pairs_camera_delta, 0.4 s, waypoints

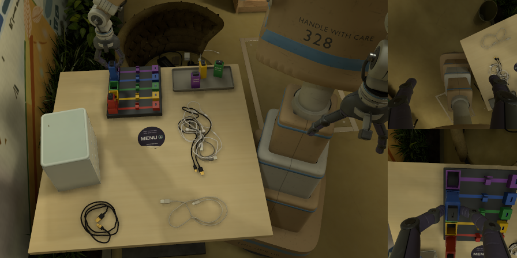R -314 -245 1397, -2 58 82, 100 -5 6, 20, tips 0 -19 146, 0 18 146. L 334 23 802, -1 57 82, -95 -26 16, 126, tips 0 75 146, 0 -74 147. Base. Camera 1124, 1 -57 -82

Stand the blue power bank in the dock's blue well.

R: position x=-1 y=+7 z=+8 rotation rx=+0.4 ry=+0.1 rz=-1.0 grip=-15 thumb thumb_x=+0 thumb_y=+15 thumb_z=-7 index index_x=+0 index_y=-23 index_z=-10 | L: position x=+0 y=+1 z=+0 rotation rx=+0.0 ry=-0.1 rz=+0.0 | base forward=+0 left=+0 turn_left=+0.0
